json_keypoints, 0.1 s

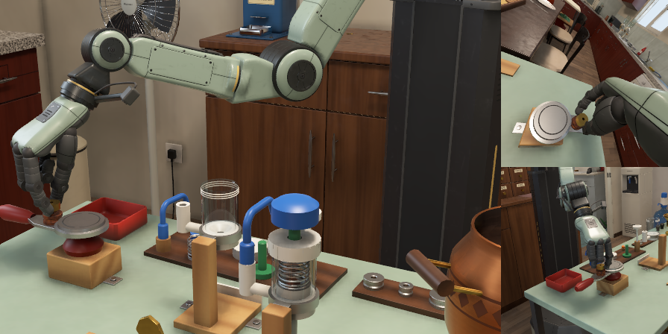R 733 -187 119, 1 0 -100, 99 -11 1, 0, tips 2 44 149, 36 71 150, 8 53 84, -14 49 76. Camera 1268 853 563, -65 -69 -33, -73 69 0
{"arm": {"points": [732.1, -187.1, 239.3, 722.8, -186.0, 119.3, 742.7, -188.2, 119.4], "thumb": [2.4, 43.6, 148.7], "index": [35.7, 70.9, 150.4], "middle": [8.5, 53.0, 84.5], "ring": [-13.8, 49.1, 75.9]}}

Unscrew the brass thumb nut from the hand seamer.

{"arm": {"points": [732.6, -187.6, 238.4, 721.7, -186.4, 118.3, 744.5, -188.8, 118.4], "thumb": [0.4, 40.7, 148.7], "index": [37.7, 74.9, 150.3], "middle": [8.4, 53.0, 84.2], "ring": [-13.8, 49.1, 76.0]}}
